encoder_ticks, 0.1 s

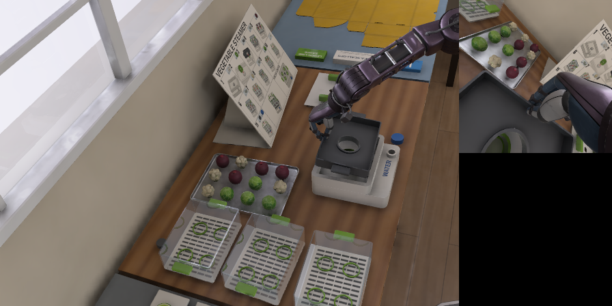R joints 112 12 -120 82 88 -51 57, 585 26 129, -9 -7 -99, 95 28 -10, 0, tips 12 34 104, 19 44 105, 6 45 105, -8 35 47, -18 36 43. Torso joints 629. Base. Camera 26 916 1057, 54 -51 -67, -76 -63 -13
3327,2184,681,2980,3049,1465,2691,0,12,34,104,19,44,105,6,45,105,-8,35,47,-18,36,43,629,0,0,2048

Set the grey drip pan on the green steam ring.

3319,2175,683,2959,3067,1451,2681,0,18,67,84,16,28,97,4,30,95,-8,35,48,-18,36,43,629,0,0,2048
